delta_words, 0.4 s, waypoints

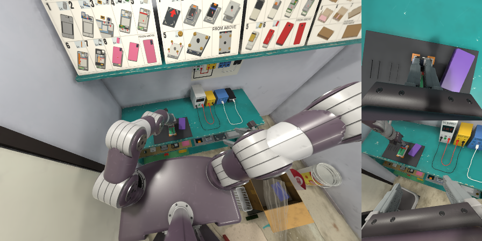R 277 605 268, -43 73 53, 76 -3 65, 94. L -91 875 503, -9 92 38, 98 1 21, 13. Base. Camera 931, 0 85 52, 100 0 0

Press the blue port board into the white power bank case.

R left 1 tipaway 0 L right 2 down 1 away 3 tipaway 0 close 12 B499501500
